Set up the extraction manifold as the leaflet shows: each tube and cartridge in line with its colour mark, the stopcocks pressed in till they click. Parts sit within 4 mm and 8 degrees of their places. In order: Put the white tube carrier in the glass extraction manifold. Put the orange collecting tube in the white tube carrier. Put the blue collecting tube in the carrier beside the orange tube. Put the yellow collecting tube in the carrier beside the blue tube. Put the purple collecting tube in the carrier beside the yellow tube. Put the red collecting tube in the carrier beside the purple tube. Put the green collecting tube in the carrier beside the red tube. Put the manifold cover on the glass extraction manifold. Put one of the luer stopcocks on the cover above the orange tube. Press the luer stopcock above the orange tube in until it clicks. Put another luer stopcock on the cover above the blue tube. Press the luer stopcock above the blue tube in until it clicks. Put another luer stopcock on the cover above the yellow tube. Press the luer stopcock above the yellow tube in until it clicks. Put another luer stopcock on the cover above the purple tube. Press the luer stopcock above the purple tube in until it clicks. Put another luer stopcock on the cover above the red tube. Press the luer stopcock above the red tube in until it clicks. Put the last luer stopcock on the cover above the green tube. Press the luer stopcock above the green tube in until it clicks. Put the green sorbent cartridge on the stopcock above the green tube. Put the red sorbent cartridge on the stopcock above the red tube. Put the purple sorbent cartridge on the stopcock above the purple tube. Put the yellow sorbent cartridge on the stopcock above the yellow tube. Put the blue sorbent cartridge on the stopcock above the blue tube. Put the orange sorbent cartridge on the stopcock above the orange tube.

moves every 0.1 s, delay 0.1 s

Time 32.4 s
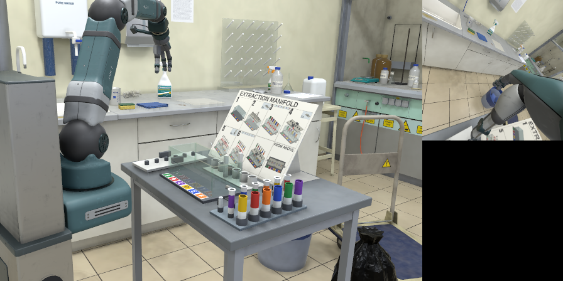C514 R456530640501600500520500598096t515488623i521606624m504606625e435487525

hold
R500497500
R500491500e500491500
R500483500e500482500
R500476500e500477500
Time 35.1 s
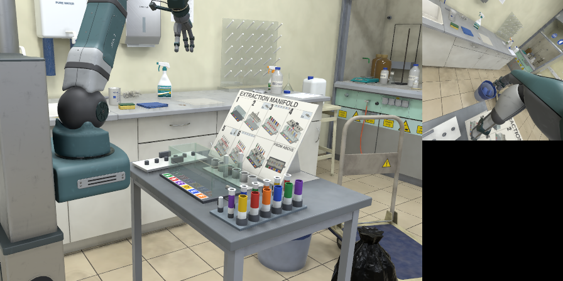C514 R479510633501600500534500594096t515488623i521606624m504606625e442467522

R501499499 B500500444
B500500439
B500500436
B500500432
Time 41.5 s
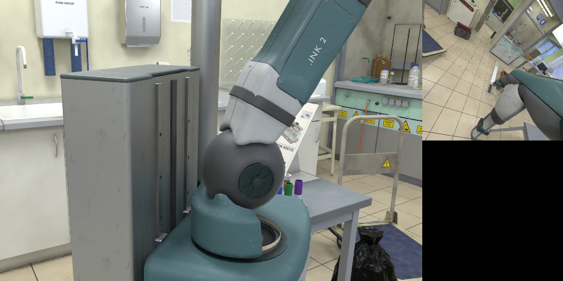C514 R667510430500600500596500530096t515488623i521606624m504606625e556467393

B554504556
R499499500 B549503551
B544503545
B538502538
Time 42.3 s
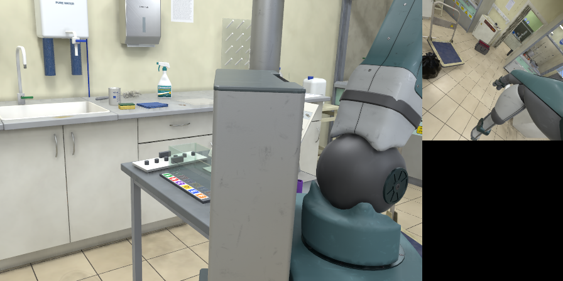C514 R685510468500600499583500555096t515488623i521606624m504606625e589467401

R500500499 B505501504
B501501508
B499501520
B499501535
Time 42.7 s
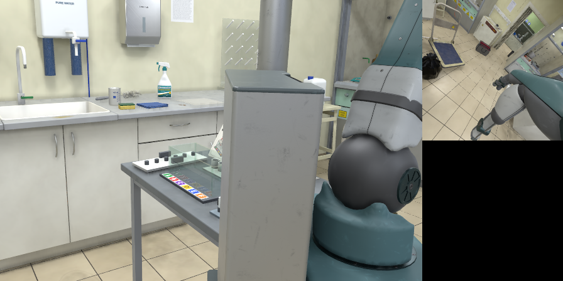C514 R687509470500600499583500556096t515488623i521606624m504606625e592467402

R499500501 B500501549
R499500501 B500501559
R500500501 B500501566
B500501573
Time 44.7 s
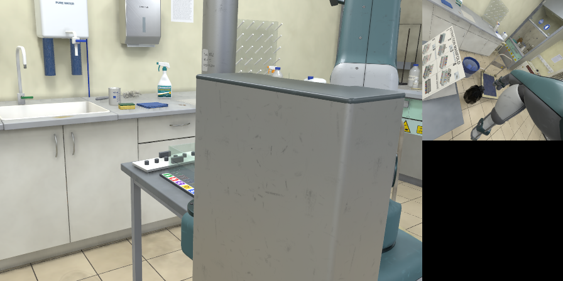C514 R605509537501600500533500595096t515488623i521606624m504606625e570467425

Ri497500500m500466493
Ri495500500m501445471
Ri495500500m502450457
Rm502471460
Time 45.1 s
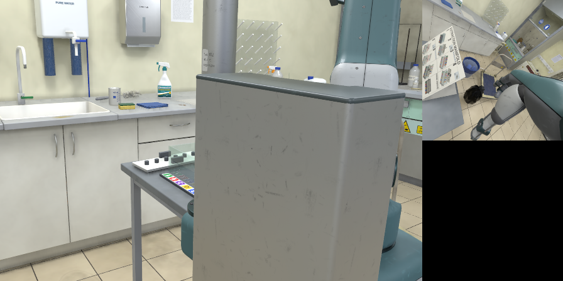C514 R605509537501600500533500595080t515488623i518605624m504561610e570467425

hold
hold
Rm500499494
Rm500500496
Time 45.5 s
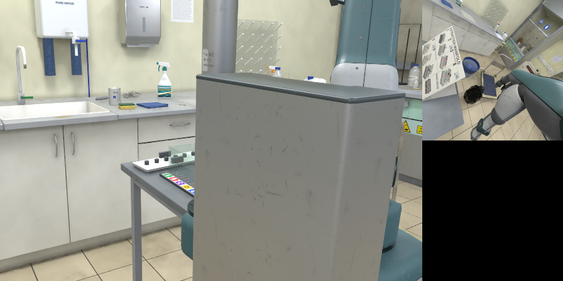C514 R605509537501600500533500595072t515488623i515605624m506544578e570467425

R497503502500499500500t500510502i500484502
R491509508500496499500t500512502i500483502
R483517515500493497500t500512501i500485501
R474524521500489496500t500511500i500490500
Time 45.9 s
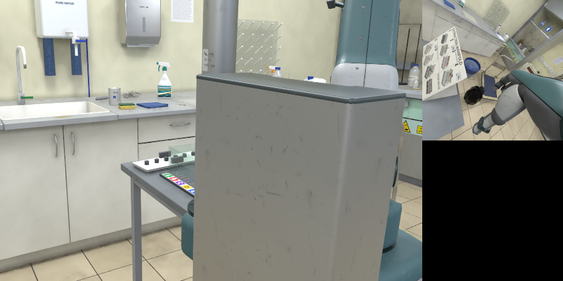C514 R603512539502600500529500596055t515497625i515591626m506544574e569467426

R468529525500487495500t500509500i500489500
R465531526500486495500t500510500i500489500
R463532525500487495500t500510500i500489500
R461531524500487495500t500509500i500489500
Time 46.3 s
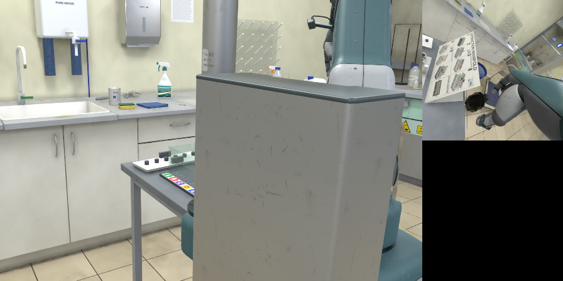C514 R590524549509600500511499599038t515509625i515578626m506544574e567470433

R460532523501486495500t500509500i500494500
R459531522501486495500t500509500i500495500
R458531521501487495500t500510500
R458530520501487496500t501508498i501488497m500500499
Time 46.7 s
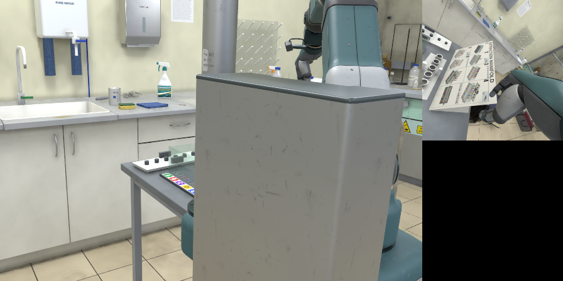C514 R575537559516599503491498600023t515519625i515570626m506544574e563475441

R457531519501487496500t500503500i500499500m500499500
R457530518501487495500t500502500m500500501
R456530516502487495500i499505501m500500501
R456530515502487496500
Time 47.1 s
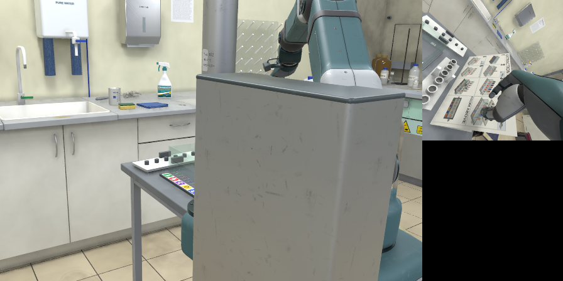C514 R558550567522597507472499596016t516525625i516567626m506543575e558482449

R456530513502488496500
R456531512502488496500
R457531511502488496500
R459532509502488496500
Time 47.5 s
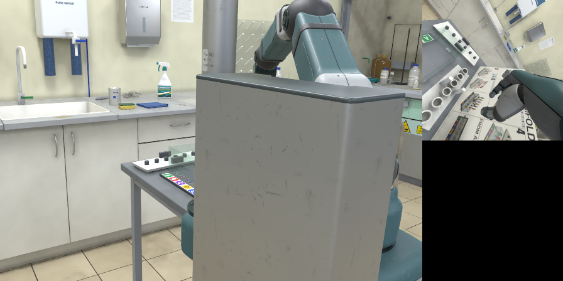C514 R540563573526596514455499590016t516525625i515568625m506543575e551490455

R466530507501490496500
R477525504501493497500
R487517502501496499500
R494508500
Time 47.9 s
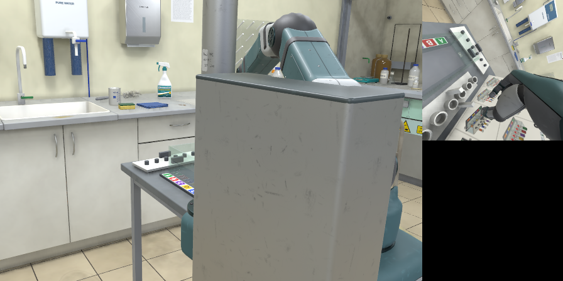C514 R528575576529594519444501583016t516525625i515568625m506543575e545498461

hold
hold
hold
R498507500
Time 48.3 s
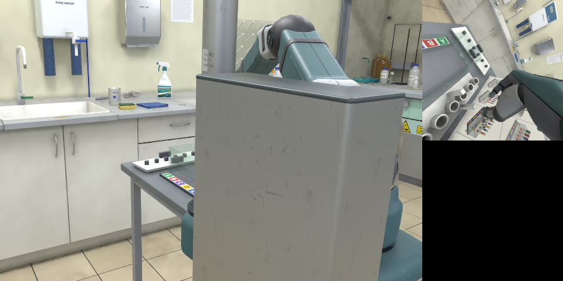C514 R527576576529594519444500583016t516525625i515568625m506543575e545499461

R496516501
R494525502
R494528502500500501500
R496525501
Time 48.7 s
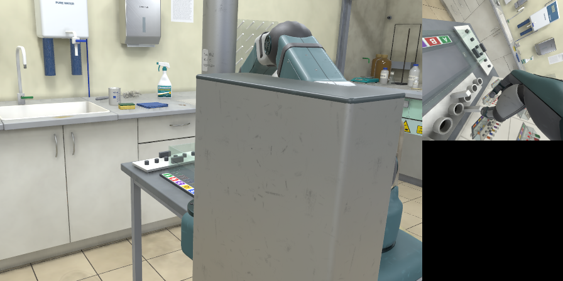C514 R525583577528594519444500583016t516525625i515568625m506543575e544502463

R498519501
R499511500
hold
hold
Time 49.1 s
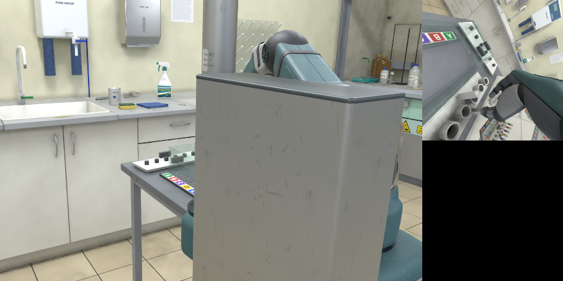C514 R524590577528594519444500583016t516525625i515568625m506543575e543506465

hold
R501510500
R501521499
R501529499
R500529500
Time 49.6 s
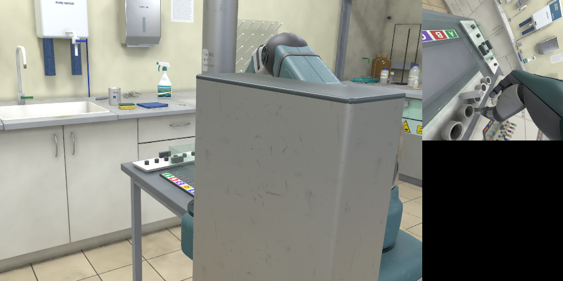C514 R524594577528594519444500583016t516525625i515568625m506543575e543508466

R500528500
R500524500500500500500
R500515499
hold
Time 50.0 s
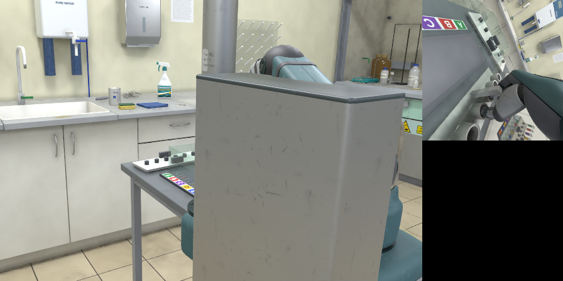C514 R524606577528594519444500583016t516525625i515568625m506543575e543515468

Rt500499500
hold
Rt500506500i500495500
hold
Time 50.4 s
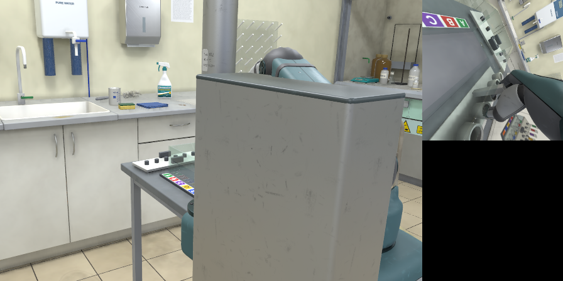C514 R524607577528594519444500583015t515526625i515568625m506543575e543515468

hold
Rt500505500i500495500
Rt500505500i500495500
Rt500501500i500499500
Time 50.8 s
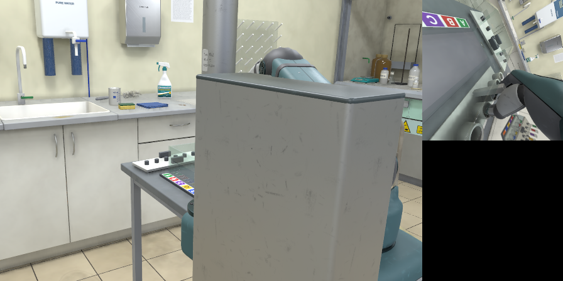C514 R524607577528594519444500583007t515531625i515563626m506543575e543515468

Rt500507497i501493497m500500498
Rt501514495i502487495m500500497
R500498500t502519493i503482493
R500489500i503484494m500500497
R500479500m500500497
R500471500i503483494m500500497
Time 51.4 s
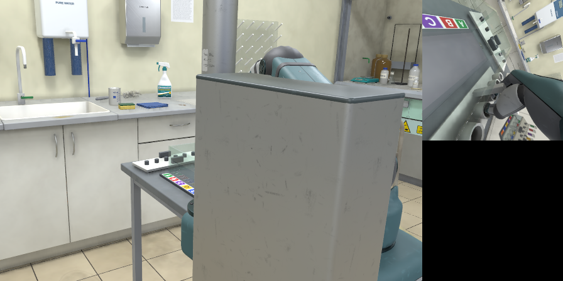C514 R524605577528594519444500583004t516534624i516561625m506544571e543514468

R500466499499501501500m500500497
R498458499
R495450497499501502500m500500497
R489448492499501503500
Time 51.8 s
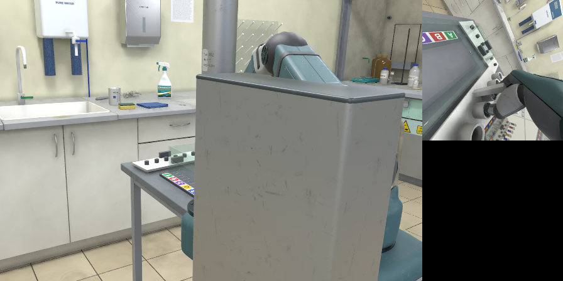C514 R524590577527595518445500583004t516534624i516561625m506544568e543507465

R482451487498501503500m500500497
R472464481497500504500
R463479475497500504500m500500497
R460495471497499504500
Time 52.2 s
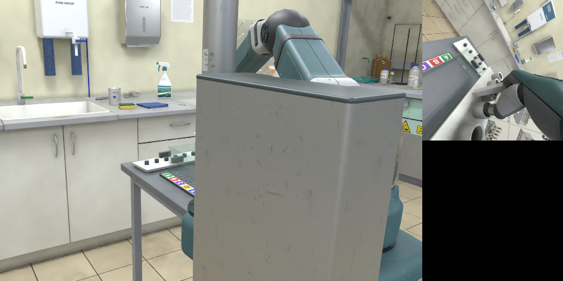C514 R514572571523596515446500584004t516534624i516561625m506544565e541497459

R462505471497499504500
R472513478497499503500m500501499
R483515486
R492510493499500501500
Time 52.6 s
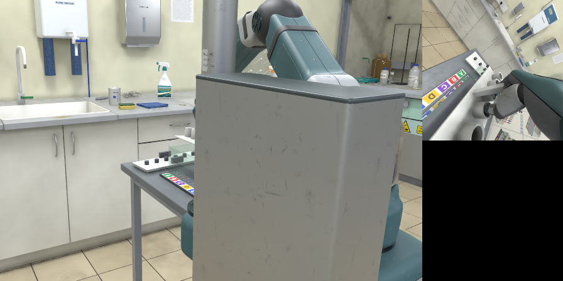C514 R501575560518598512445500583004t516534624i516561625m506544563e536491454

hold
hold
hold
R501503500501500501500
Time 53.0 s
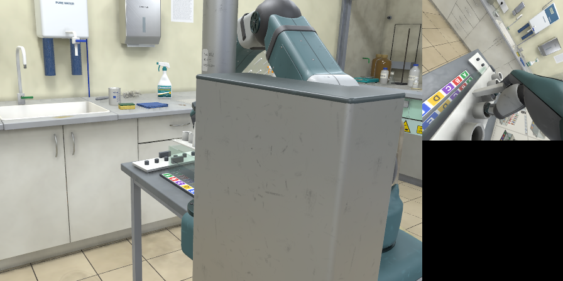C514 R499577559517598511445500583005t516534624i516561625m506545563e535492454

R502507500502501501500
R501511500502501501500
R500513500
R500514500
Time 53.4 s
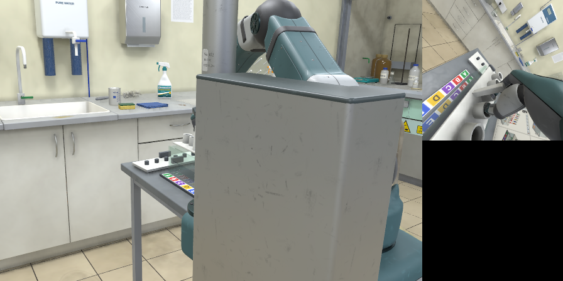C514 R500580560516598513445498584005t516534624i516561625m506545563e535492454

R500515499
R501520499
R500526499
R500531500
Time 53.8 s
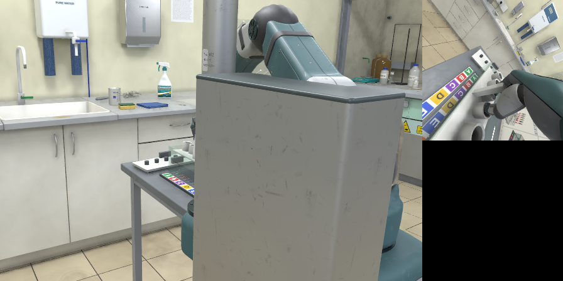C514 R500588560516598513445498584005t516534624i516561625m506545563e535495456

R500532500
R500528499
R499521499
R498514499
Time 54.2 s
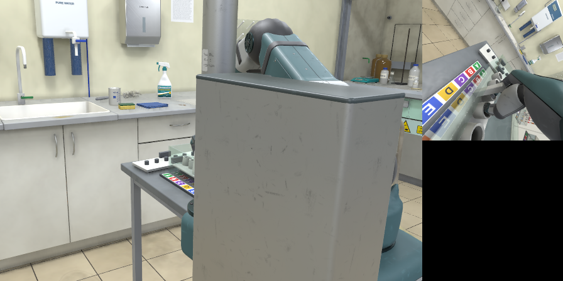C514 R500600560516598513445498584005t516534624i516561625m506545563e534501460

R498510498
R499505499
hold
R500499500500500500500
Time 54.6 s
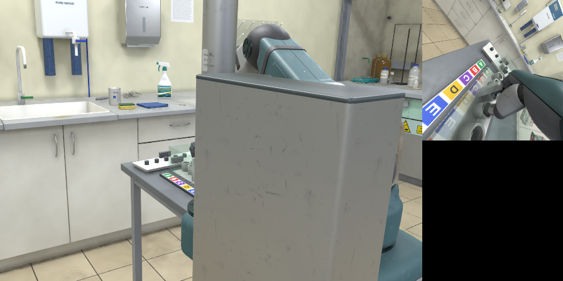C514 R499605559516598513445498584005t516534624i516561625m506545563e533504461

R500499499
R500500499t502513496i502487496
Rt501504499i501496499
Rt500499500i500501500
Rt500497500i500503500
Rt500495500i500505500
hold
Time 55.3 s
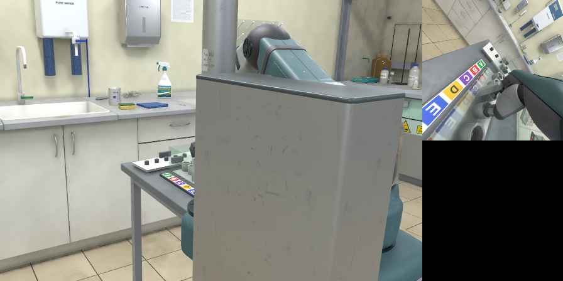C514 R499605559516598513445498584008t516531624i516564625m506545563e533504461

Rt500496500i500502500m500499502
Rt500497500m500499506
R500498500i499501500m500500507
R500491500m500500506
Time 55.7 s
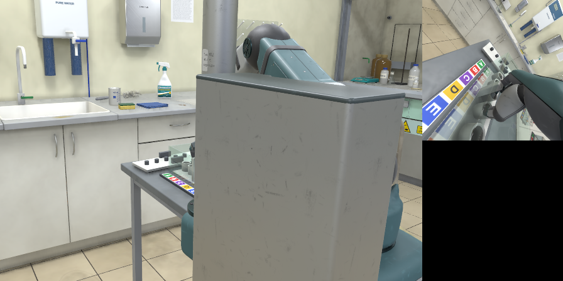C514 R499605559516598513445498584013t515527624i516567625m506544566e533504461

R500481500m500500505
R500471500m500499504
R500465499
R500462500m500500502
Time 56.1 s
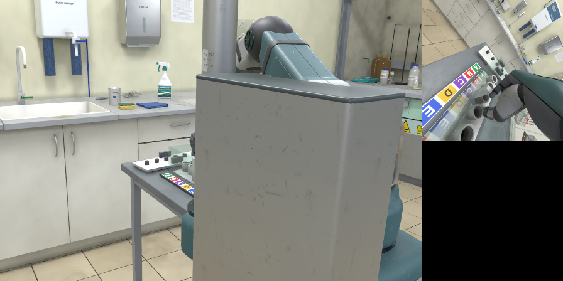C514 R499596559516598513445498584015t515526624i515568625m507543572e533500459

R500462500
R501468500
R501477500
R500487500
